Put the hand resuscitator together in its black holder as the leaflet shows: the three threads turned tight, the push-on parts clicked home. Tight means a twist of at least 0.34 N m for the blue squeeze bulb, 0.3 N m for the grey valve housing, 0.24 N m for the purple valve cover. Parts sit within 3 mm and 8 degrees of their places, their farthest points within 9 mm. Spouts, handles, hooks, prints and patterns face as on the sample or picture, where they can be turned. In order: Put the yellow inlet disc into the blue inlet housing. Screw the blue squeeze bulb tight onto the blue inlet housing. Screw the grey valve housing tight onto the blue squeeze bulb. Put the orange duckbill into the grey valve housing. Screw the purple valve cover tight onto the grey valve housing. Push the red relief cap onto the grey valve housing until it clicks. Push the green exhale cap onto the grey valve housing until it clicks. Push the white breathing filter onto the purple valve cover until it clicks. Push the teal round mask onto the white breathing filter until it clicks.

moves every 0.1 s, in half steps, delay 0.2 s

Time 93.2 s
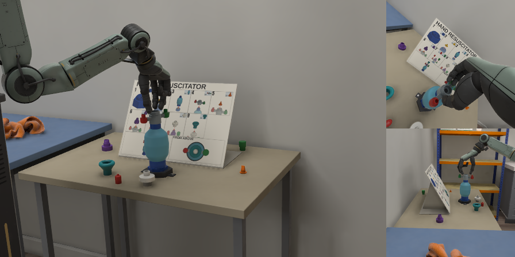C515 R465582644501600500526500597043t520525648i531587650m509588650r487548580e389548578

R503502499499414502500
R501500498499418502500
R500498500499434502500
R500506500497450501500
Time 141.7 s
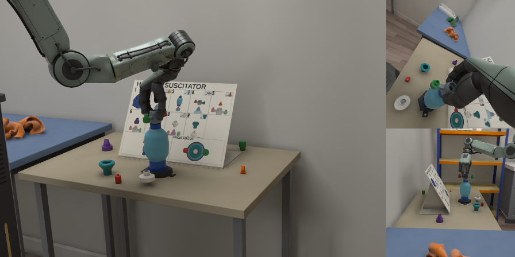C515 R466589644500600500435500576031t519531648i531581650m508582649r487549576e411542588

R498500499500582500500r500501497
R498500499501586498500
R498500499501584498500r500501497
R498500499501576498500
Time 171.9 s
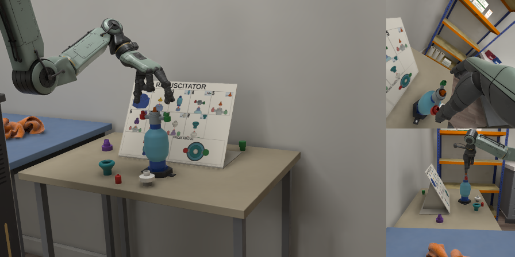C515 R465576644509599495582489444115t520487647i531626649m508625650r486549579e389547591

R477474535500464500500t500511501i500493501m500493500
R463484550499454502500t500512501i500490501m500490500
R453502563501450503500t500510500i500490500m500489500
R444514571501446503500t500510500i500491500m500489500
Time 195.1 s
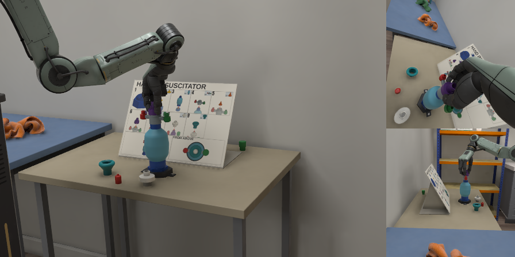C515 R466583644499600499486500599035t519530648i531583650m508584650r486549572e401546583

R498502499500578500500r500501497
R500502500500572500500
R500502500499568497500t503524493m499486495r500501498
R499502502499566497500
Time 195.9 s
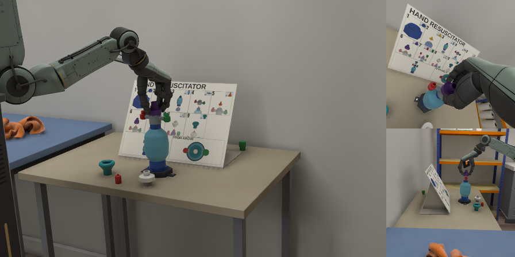C515 R465583644499600500579501561034t519530648i531583650m508584650r486551567e378549573

R499502502500560500500
R500500500500558500500
R500502500500560500500
R501502503500564500500
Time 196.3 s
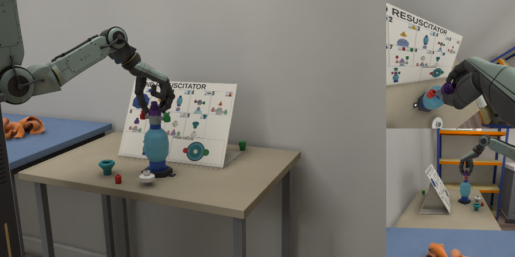C515 R465584644499600500597500525034t519530648i531583650m508584650r486551567e378549574

R501502503500566500500
R500502500500572500500
R500502500499578502500
R501502503499576502500t502516496i499492498m500491497
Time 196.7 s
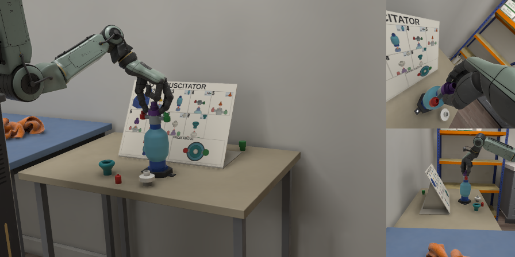C515 R465584644501600501597500474034t519530648i531583650m508584650r486551567e384548581

R501502503499566502500t500504500i500498500m500498500
R500500500499548502500t500499500i500501500m500501500
R501500498499524502500
Ri500501500m500501500
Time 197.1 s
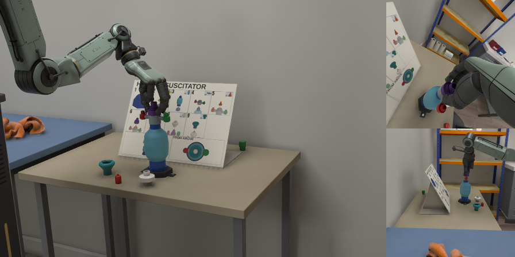C515 R465584644501600501571500430038t519527649i531584650m508585650r486551567e392546593

Rt501500500i500501500m500501500
Rt501497500i500504500m500504500
Rt500496500i500505500
Rm500502500
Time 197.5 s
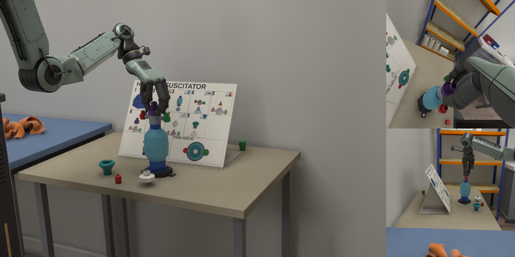C515 R465584644500600501571500430043t520525649i531587650m508588650r486551567e392546594

Ri500501500r500499503
R500498500500494500500t500498500i500501500m500501500r500499506
R500494500500474500500t500498500i500502500m500502500r500499507
R500492500500452500500t500498500r500499507
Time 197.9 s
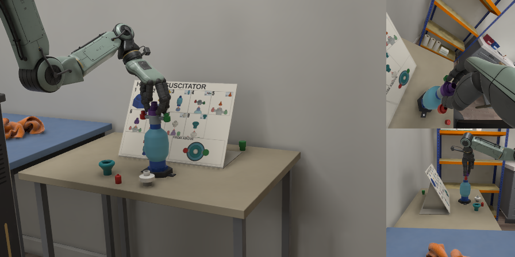C515 R466584644500600501574500433048t519523648i531590650m508589650r487550572e392546594

R498492499500434500500r500499506
R498494499500422500500
R498496499501422498500r500499503
R501498498501428498500
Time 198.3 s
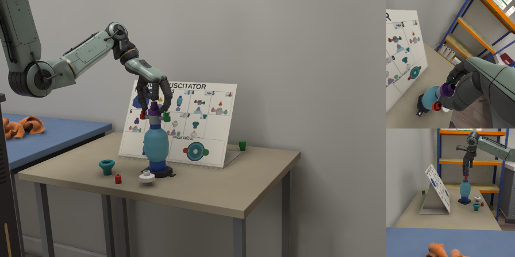C515 R465582644499600500598501479051t519521648i531591650m508591650r487549579e385548583

R500500500501430498500
R500500500503434499500
R500500500503440499500
R501500498501442498500
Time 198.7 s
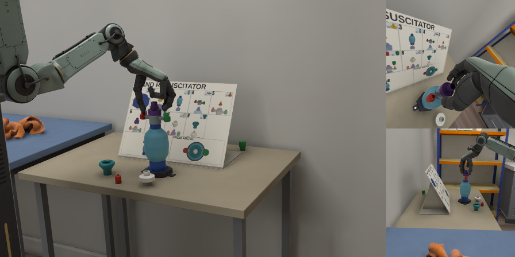C515 R465582644499600500595501530051t519521648i531591650m508591650r487548580e379549574

R501500498500442500500
R500500500502442501500
R500500500502440501500
R501502498500440500500t500501500i500498500m500499500
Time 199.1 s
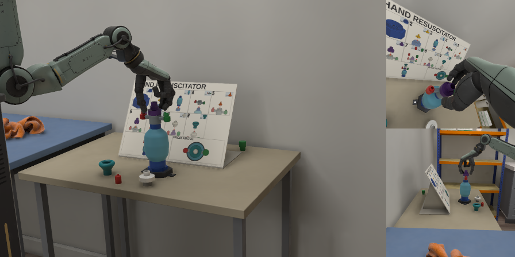C515 R465582644500600500577500564051t519521648i531591650m508591650r487548580e378549573

R503502499500438500500t501503500m500498500r500500499
R500504500500434500500t500501500m500499500r500501500
R500504500500434500500t500501500i500498500m500498500
R503506499499440502500t500504500i500495500m500495500
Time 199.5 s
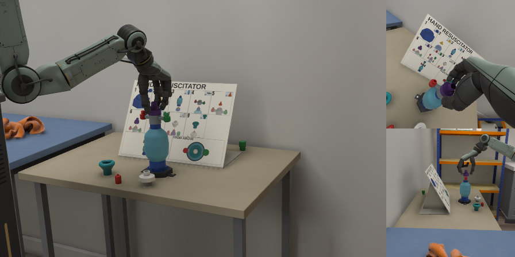C515 R465583644500600500538500593047t519523649i531590650m508589650r487548579e385549577

R503508499499452502500t500508500i500492500m501492500
R500504500500472500500t500510500r500499500
R498502499t500505500i500498500m500494500
Rt500505499i499496499m500497499r500500499
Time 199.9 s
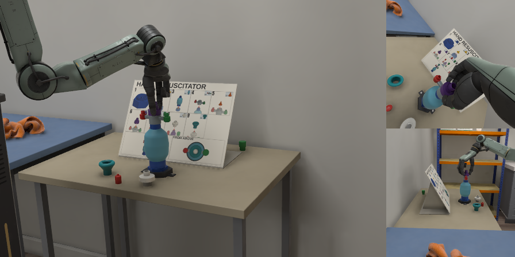C515 R466584644500600500503500600037t520527649i531584650m508584650r487549580e394547580

Rt501514497i498491498m499492497r500500497
R500502500499504502500t502525493i498487497m499488495r500500496
R500502500499518502500t504537487i498481495m499482493
R500502500500538500500t505540485i498479494m500481492r500500497
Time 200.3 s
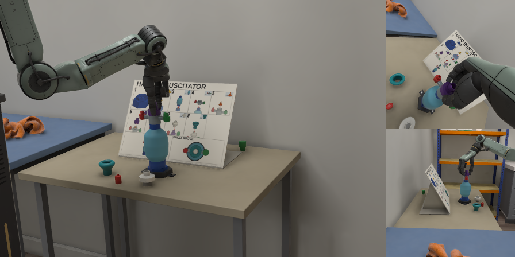C515 R465584644500600500503500600035t519528649i531583650m508582650r487548577e394547580

R497502501500554500500t505541485i497477493m500479492r500500497
R497500501500564500500r500500497
R498502499501566498500i496477493r500501497
R500502500501564498500t505540485i496478493r500501497
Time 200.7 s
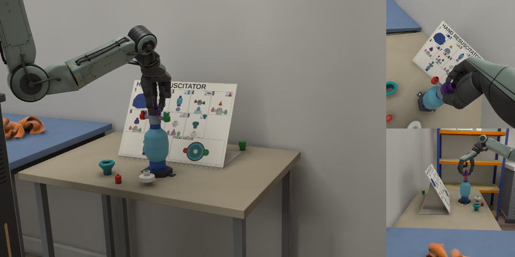C515 R465584644499600500540501592033t519530648i532582650m508582650r487548573e385548577

R500502500500560500500t505538486i496479494m499481493r500501497
R499502502500560500500t505537487i496480494r500501497
R497502501499560497500
R497502501499560497500t504535487i497480494m501482493r500501498
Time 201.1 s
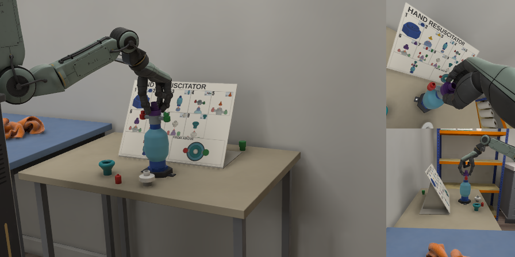C515 R465584644499600500581501559033t519530648i531583650m507582650r487550569e378549573

R500502500500558500500t504535488r500502499
R502502501500558500500
R499502502500556500500
R499502502500546500500
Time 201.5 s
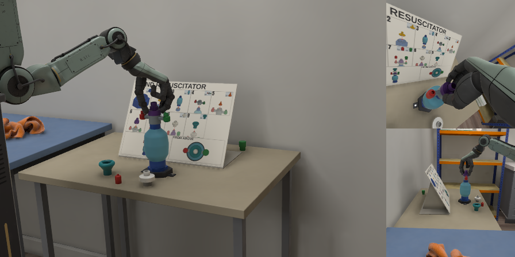C515 R465584644500600501597500523033t520529649i531583650m508582650r487552568e378549574

R500502500498538499500
R500502500498534499500
R499502502500532500500
R500502500500534500500
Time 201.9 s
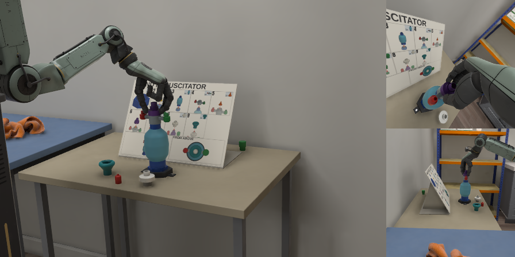C515 R465584644500600501600500492033t517530648i531582650m509582650r487552568e382549578

R500502500499534502500t509534489i497481495
R500502500499534502500
R500502500500530500500
R500502500500520500500t511533489i497483495m498482493
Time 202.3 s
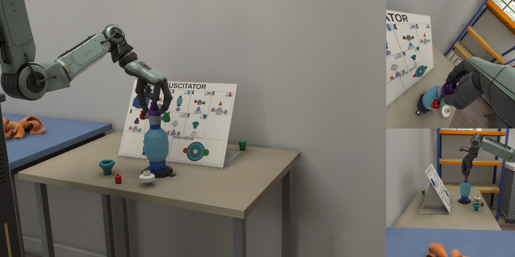C515 R465584644500600501594500465033t515529648i531581650m509583650r487552568e385548583

Rt512532490i497484495
hold
Rt512532490
Rt512533489i497483495
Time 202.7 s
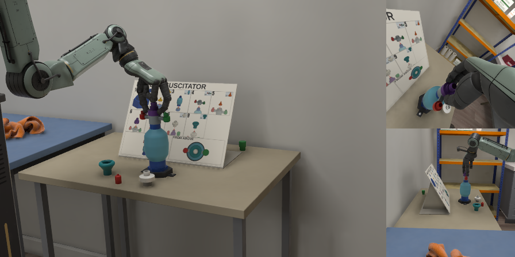C515 R465584644500600501592500460034t516529648i531582650m508583650r487552568e386548585

R500502500500504500500
R500502500500510500500t512534489i497482495
R500502500499512502500
R500502500499510502500
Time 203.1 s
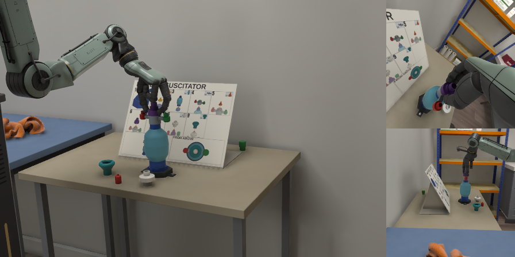C515 R465584644500600501590500456033t516529648i531582650m508583650r487552568e387548585

R500502500500508500500
Rt514534489
hold
hold
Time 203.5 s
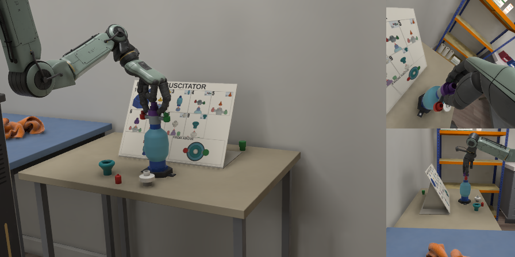C515 R465584644500600501588500453033t515529648i532582650m508583650r487552568e387547587

R500500500t508518496i498491498m500491497
Rt499500500i500499500m501500500
Rt499499500i500501500m500501500
Rm500501500
Rt501500500i500501500
Rm500501500
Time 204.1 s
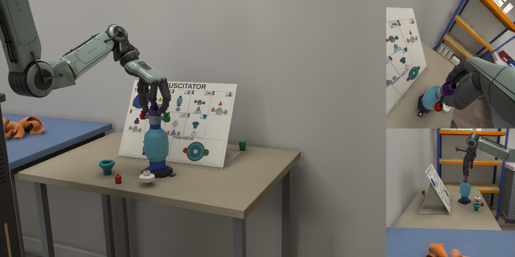C515 R465584644500600501588500453038t514527649i532584650m508584650r487552568e388547587

Rt501495500i499504500m500505500r500500501
Rt503492499i499508499m500509499r500498505
Rt504493500i499508499m500507500r500499506
Rt503497500i499504500m500502500r500499506
Rt503499501r500499506
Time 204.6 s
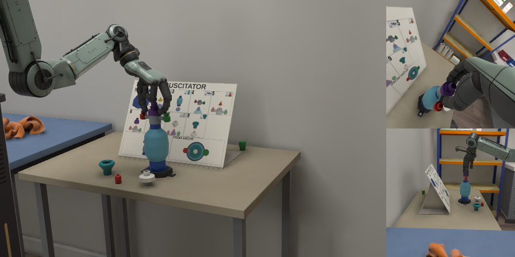C515 R465584644500600501588500452051t517521648i531591650m508592650r487551572e388547587

Rt503500501i500499500r500498505
R499496502r500498504
R500482500t502500500i500499500
R500464500t500502500i500498500m500498500
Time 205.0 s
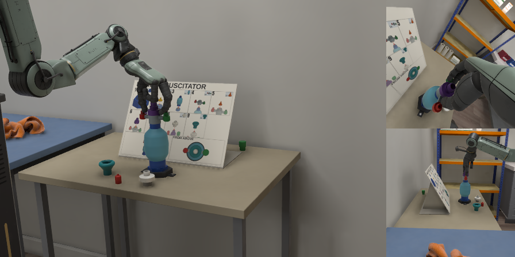C515 R465583644500600501588500452051t520521649i531591650m508591650r487548579e388547587

R499456497t499505500i500495500m500495500
R498456492t499505500i500495500m500495500
R495464481500502500500t499505500i500495500m500495500
R490474466499504502500t500505500i500495500m500495500
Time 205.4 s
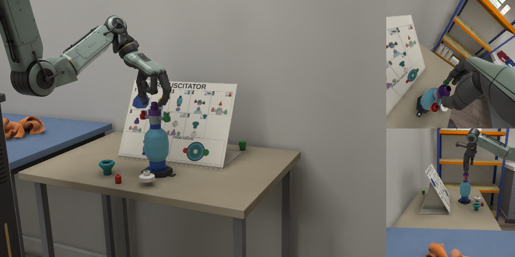C515 R465574643500600501588500452042t520525649i531586650m508587650r487548579e389547588

R477494452497506501500t500503499i500498499m500498499
R469516447498506499500t501515497i499493499m500493498r500501498
R462542454500506500500t499500500i500501500m500499500r500500501
R460564469t500508498i500496499m500496499r500500499
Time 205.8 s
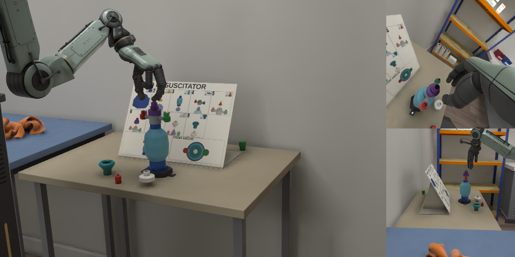C515 R461573634500600500586500449031t520532648i531582649m508582649r487548579e384548582

R458578480t499494501i500502501m500502501r500500501
R459582487500502500500i500501501
R458584489r500500501
R454584491
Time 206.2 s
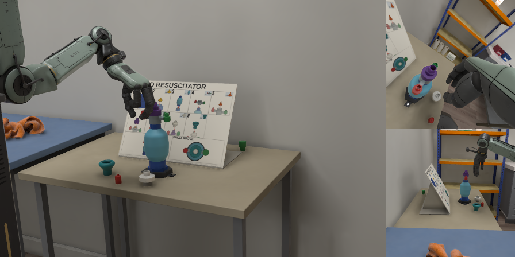C515 R452589629500600500585500447030t519532648i531581650m508581649r487549579e376549571

R450584491
R448584490
R452582490
R458580492500504500500
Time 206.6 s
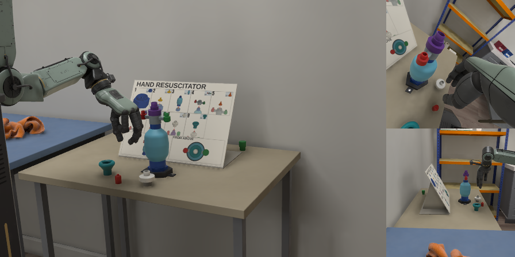C515 R441608627501600500585500447033t519530648i531582650m508582650r487548580e372548563

R471566494500508500500
R486548496501508503500
R496524500501506503500
R500506500
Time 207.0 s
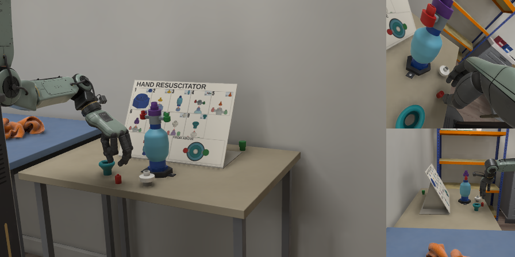C515 R434624625500600500582500443033t519530648i531582650m508582650r487548580e373548562

R500500500
hold
R500502500
R501514503
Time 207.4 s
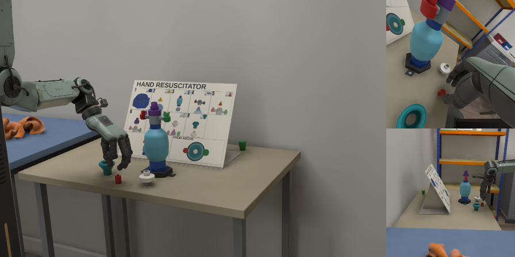C515 R434624625500600500582500442033t519530648i531582650m508582650r487548580e373548562

R501526505500498500500
R501536503
R500540500
R498534499
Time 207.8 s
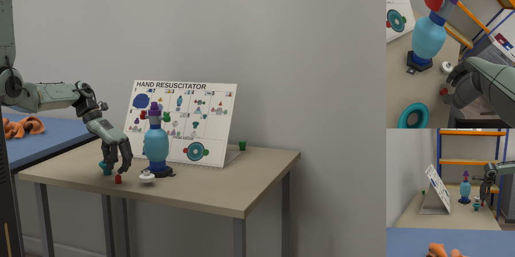C515 R434629626500600500582500443033t519530648i531582650m508582650r487548580e374548564

R500524500
R500512500
R500504500
hold
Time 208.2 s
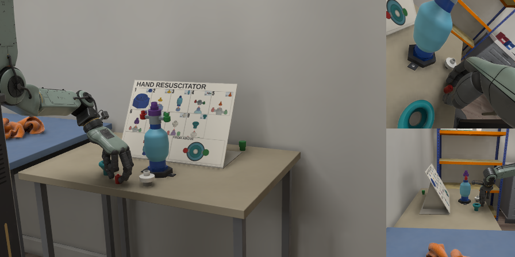C515 R434635626500600500582500443033t519530648i531582650m508582650r487548580e374548565

Rt500502500i500498500m500499500
Rt500505500i500494500m500495500
hold
Rt500504500i500494500m500495500
Rt500503500i500494500m500495500
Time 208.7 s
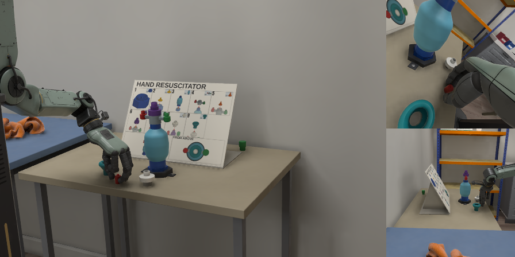C515 R434635626500600500582500443024t519534648i531577650m508578650r487548580e374548565

Rt500503500i500494500m500495500
Rt500503500i500494499m500495500
Rt500504500i500494499m500495500
Rt500499500i500496500m500495500
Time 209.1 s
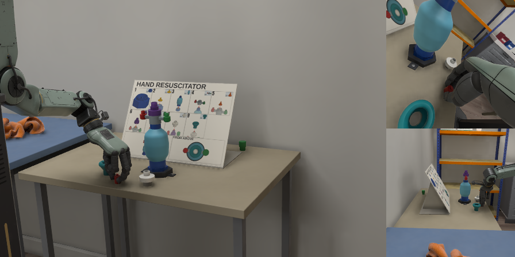C515 R434635626500600500582500443015t519537649i531570650m508572650r487548580e374548565

Rt501504499i500499500m500499499
Rt501510497i499497499m500497498r500500497
Rt502517495i499495497m500496497r500500496
Ri498494497m500494497
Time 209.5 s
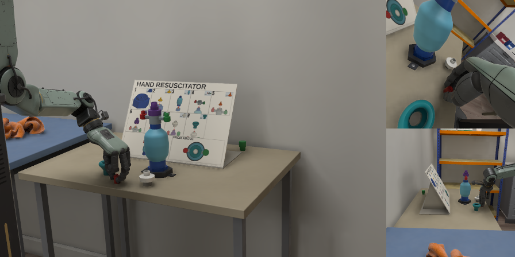C515 R434635626500600500582500443013t520537648i531569650m508571650r487548579e374548565

Ri498492497m499493497r500500497
Rr500500497
Rt501514496r500500497
Rr500501497
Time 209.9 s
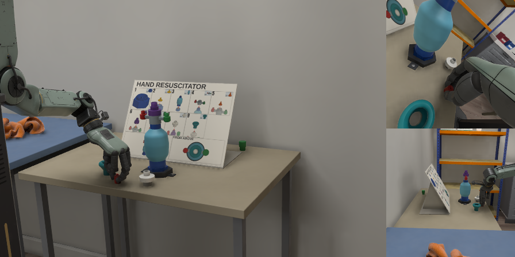C515 R434635626500600500582500443011t520539648i530569650m507570649r487549574e374548565

R500496500r500501497
R500480500500496500500
R501460503500492500500r500501497
R496440514500482500500
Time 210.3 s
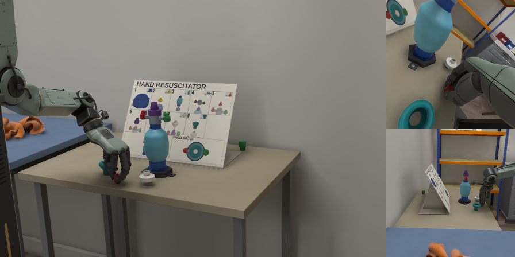C515 R434632626500600500583500445011t520539648i530568650m507570649r487550570e374548564

R492424530500472500500
R492416542500468500500t501514496r500501498
R493416547498468499500
R496414551500464500500
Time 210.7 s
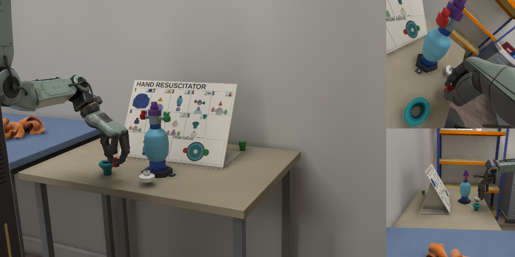C515 R433617631500600500592500460011t520539648i530568650m507570649r487551568e373548560

R497414549500460500500
R502416540500456500500
R509420536500452500500
R516428528500448500500
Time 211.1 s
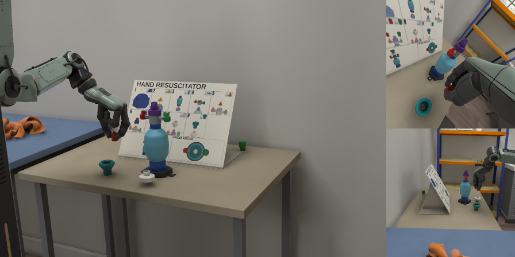C515 R433596643500600500600500494011t520539648i530568650m507570649r487551567e373548560

R521432524500446500500
R528442519502446501500
R533452515503448499500
R538460511501450498500
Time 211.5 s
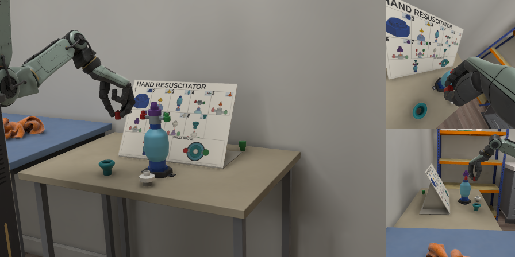C515 R437583647499600500596501530011t520539648i530568650m507570649r487551567e371548560

R542466508500450500500t500514496
R544474508500450500500
R545482506501450498500
R546492504501450498500
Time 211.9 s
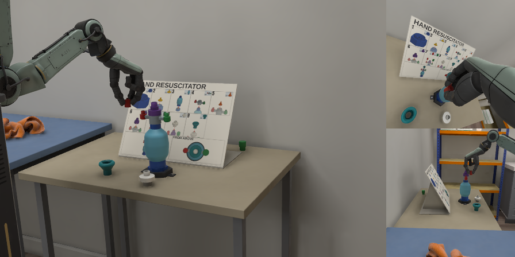C515 R446576650500600500577500563011t519539648i530568650m507570649r487551567e372548567

R539506500500454500500
R530516501500462500500
R516514500500478500500
hold
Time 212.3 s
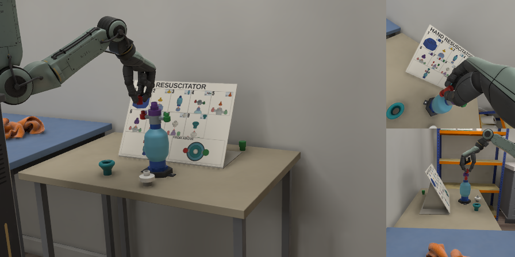C515 R454576650500600500551500586011t519539648i530568650m507570649r487551567e378549574

hold
hold
R500502500
R502506501501500498500
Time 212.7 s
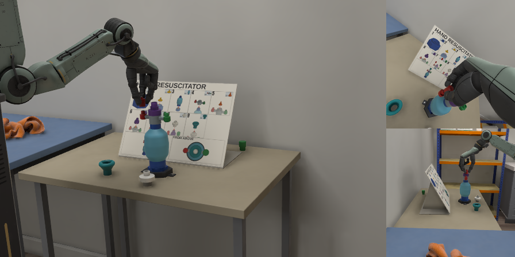C515 R455577650500600500549500587011t519539648i530568650m507570649r487551567e379549574

R499508502
R499510502503500499500
R499512502
R500512500503500499500
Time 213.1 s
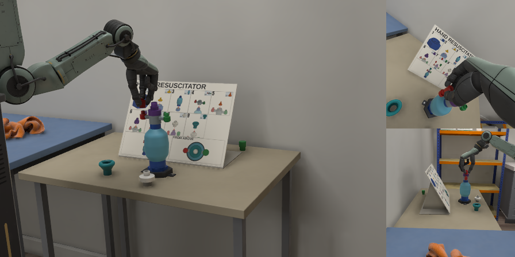C515 R455579650500600502549498587011t519539648i530568650m507570650r487551567e378549573

R500510500
R500510500
R500510500
R500510500
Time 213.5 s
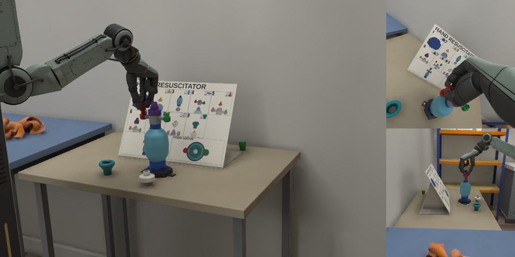C515 R455581650501600503548497587011t519539648i530568650m507570650r487551567e377549572

R500512500
R500510500
R500510500
R500510500
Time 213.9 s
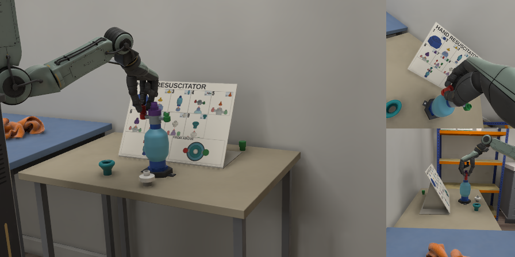C515 R455584651501600503549497587011t519539648i530568650m507570649r487551567e376549572

R500512500
R500516500
R500520500
R501524498
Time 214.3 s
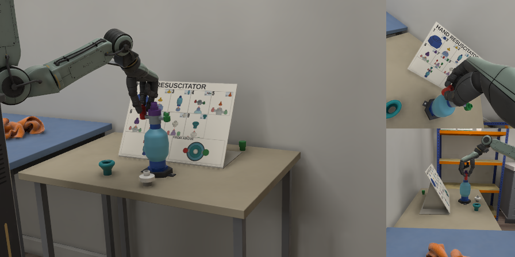C515 R455584651501600503549497587010t519539648i530568650m507570649r487551567e376549572

R499528497
R499528497
R500522500
R499522497
